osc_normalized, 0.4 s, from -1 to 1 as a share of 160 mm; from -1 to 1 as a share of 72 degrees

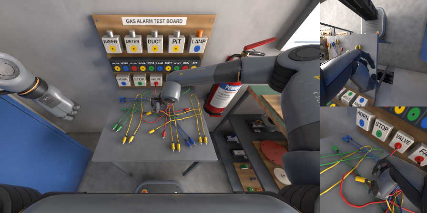R 526 34 784, -16 22 -96, 97 20 -11, 7, tips 17 30 108, 25 63 109, 6 44 75, -13 41 67. L 407 371 944, 62 31 -73, 44 63 64, 6, tips 17 -30 107, 25 -62 109, 6 -44 75, -13 -40 67. Base. Head 0 50. Camera 127 0 1281, 65 0 -76, 0 -100 0

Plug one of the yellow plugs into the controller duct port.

[-0.002, 0.004, -0.027, -0.002, -0.007, 0.013, 0.86, 0.000, 0.000, 0.000, 0.000, 0.000, 0.000, 0.000, 0.000, 0.000, 0.000, 0.000, 0.000, 0.000, 0.000, 0.000, 0.000, 0.000, 0.000, 0.87, 0.000, 0.000, 0.000, 0.000, 0.000, 0.000, 0.000, 0.000, 0.000, 0.000, 0.000, 0.000, 0.000, 0.000, 0.000, 0.000, 0.000]
